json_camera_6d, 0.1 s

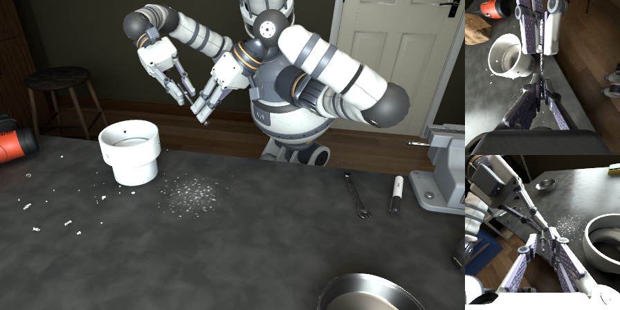R -114 -150 774, 56 78 -29, -83 50 -25, 20. L -67 -101 747, -61 62 49, 56 -10 82, 5. Camera 460, 0 -84 -54
{"right": {"position": [-0.114, -0.150, 0.774], "rotation": [0.046, -0.379, -0.924, -0.827, 0.504, -0.248], "gripper": 0.020}, "left": {"position": [-0.067, -0.101, 0.747], "rotation": [-0.559, -0.778, 0.287, 0.560, -0.099, 0.822], "gripper": 0.005}}

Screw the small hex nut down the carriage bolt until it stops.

{"right": {"position": [-0.114, -0.151, 0.774], "rotation": [0.476, -0.588, -0.654, -0.676, 0.231, -0.700], "gripper": 0.020}, "left": {"position": [-0.067, -0.101, 0.747], "rotation": [-0.558, -0.778, 0.287, 0.560, -0.099, 0.822], "gripper": 0.000}}
